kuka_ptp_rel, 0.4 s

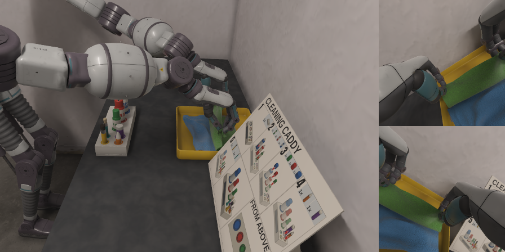R joints 75 50 -73 80 37 -40 49, 883 -359 94, 21 1 -98, 98 -2 21, 0, tips 21 54 151, 29 71 153, 6 70 152. L joints 74 2 -68 62 11 -64 62, 892 -166 91, 20 0 -98, -98 1 -20, 0, tips 25 -50 150, 30 -69 153, 5 -55 151. Torso joints 529. Base. Camera 716 -1167 611, 6 84 -54, 100 -4 6

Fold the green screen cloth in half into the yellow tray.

R: PTP_REL {A1 1.16, A2 -1.96, A3 -0.17, A4 -3.75, A5 2.78, A6 0.57, A7 -3.04}
L: PTP_REL {A1 1.29, A2 -1.78, A3 0.71, A4 -4.61, A5 1.22, A6 1.85, A7 -1.88}
